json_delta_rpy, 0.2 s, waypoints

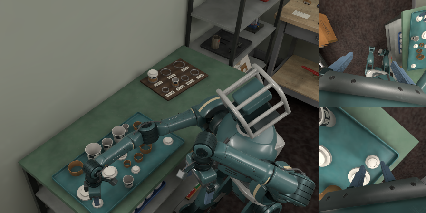R 645 -176 50, 0 0 -100, 31 95 0, 44. L 377 176 428, 0 0 -100, 0 -100 0, 110. Base. Camera 820 736 1422, -34 -66 -67, -90 44 2

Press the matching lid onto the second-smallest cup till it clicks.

{"right": {"position": {"x": 1.0, "y": -1.3, "z": -20.9}, "rotation": {"roll": 0.1, "pitch": 0.2, "yaw": 0.0}}, "left": {"position": {"x": 0.2, "y": -0.1, "z": 0.4}}, "base": {"forward": -0.3, "left": 0.0, "turn_left": 0.0}}
